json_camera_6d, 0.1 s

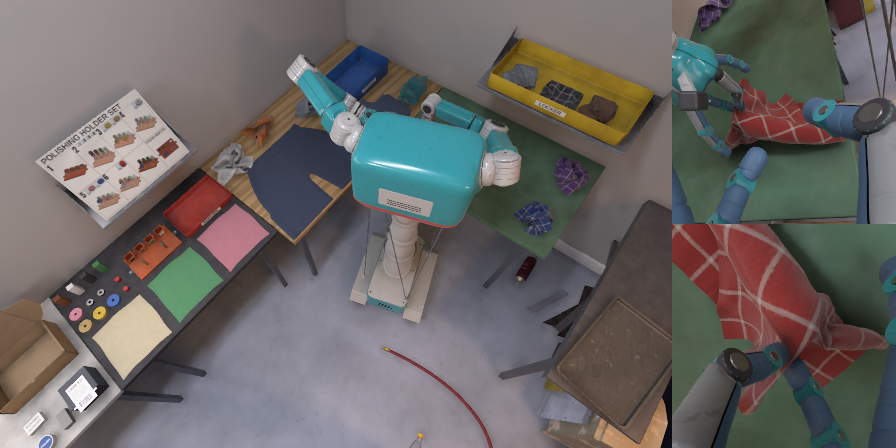R 428 -419 1780, 8 44 89, 75 -61 24, 0, tips 0 -4 124, 75 0 122, 0 7 124, -75 0 122. L 229 -434 1691, 84 52 16, -36 75 -55, 36, tips 0 25 123, 96 0 108, 0 -25 123, -93 0 112. Base. Camera 2350, -8 -45 -89
{"right": {"position": [0.428, -0.419, 1.780], "rotation": [-0.653, -0.652, 0.385, 0.753, -0.614, 0.237], "gripper": 0.000, "thumb": [0.000, -0.004, 0.124], "index": [0.075, 0.000, 0.122], "middle": [0.000, 0.007, 0.124], "ring": [-0.075, 0.000, 0.122]}, "left": {"position": [0.229, -0.434, 1.691], "rotation": [0.402, -0.409, -0.819, -0.358, 0.753, -0.552], "gripper": 0.036, "thumb": [0.000, 0.025, 0.123], "index": [0.096, 0.000, 0.108], "middle": [0.000, -0.025, 0.123], "ring": [-0.093, 0.000, 0.112]}, "base": [0.000, 0.000, 0.000]}

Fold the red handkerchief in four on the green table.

{"right": {"position": [0.427, -0.425, 1.767], "rotation": [-0.653, -0.651, 0.386, 0.753, -0.614, 0.238], "gripper": 0.000, "thumb": [0.000, 0.009, 0.115], "index": [0.075, 0.000, 0.122], "middle": [0.000, -0.014, 0.110], "ring": [-0.075, 0.000, 0.122]}, "left": {"position": [0.229, -0.434, 1.691], "rotation": [0.403, -0.409, -0.819, -0.358, 0.753, -0.552], "gripper": 0.036, "thumb": [0.000, 0.025, 0.123], "index": [0.097, 0.000, 0.108], "middle": [0.000, -0.025, 0.123], "ring": [-0.096, 0.000, 0.108]}, "base": [0.000, 0.000, 0.000]}
